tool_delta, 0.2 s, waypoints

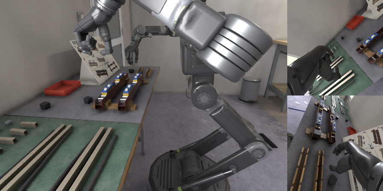R -77 247 1199, 0 100 -1, -57 0 -82, 41, tips 15 19 125, 24 75 125, 7 75 125, -10 40 66, -22 39 59. L -145 90 530, 0 100 1, 95 0 -32, 19, tips 16 -23 107, 17 -70 108, 6 -43 74, -10 -40 66, -22 -39 59. Base. Camera 1196, -1 38 92, 100 3 0

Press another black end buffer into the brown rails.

R437451524500500529501t500500500i500500500m500500500r500500499l500500500 L499500500500500500499t500500500i500500500m500500500r500500500l500500500
